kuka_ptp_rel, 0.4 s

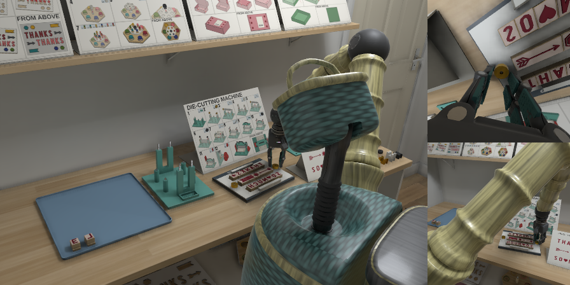R joints 161 38 -26 107 -47 -35 50, 582 -690 51, 10 -14 -99, 81 59 0, 32. Torso joints 528. Camera -225 672 914, 58 -68 -45, -75 -66 3

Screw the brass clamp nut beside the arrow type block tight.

PTP_REL {A1 -6.24, A2 -7.82, A3 -3.10, A4 -1.32, A5 12.83, A6 -0.33, A7 27.13}
GRIP(22.4)
